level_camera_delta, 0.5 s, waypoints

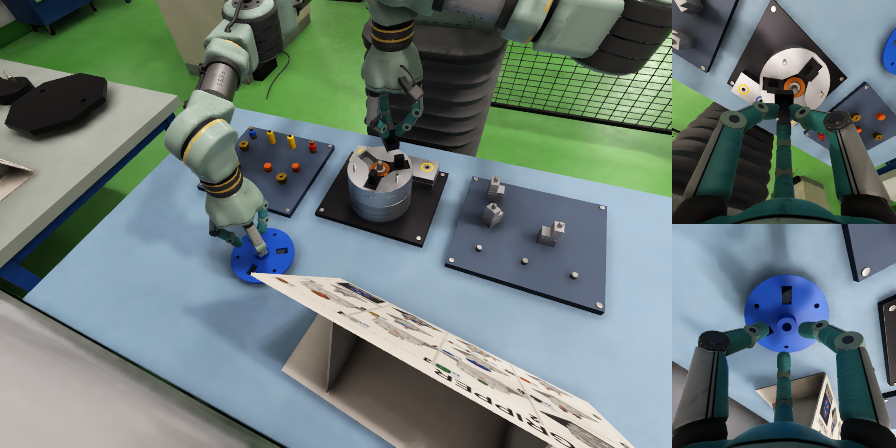R -211 528 378, 0 100 0, 100 0 9, 39, tips 0 -28 147, 24 14 147, -24 14 147. L 56 402 516, 0 100 0, -72 0 -70, 9, tips 0 13 146, 12 -6 146, -9 -5 144. Base. Camera 590, -8 79 60, 99 10 0

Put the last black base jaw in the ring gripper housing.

R500500500500500500501t500500500i500500500m500500500 L456528529500458500491t501488494i487512491m509506495 B500500500
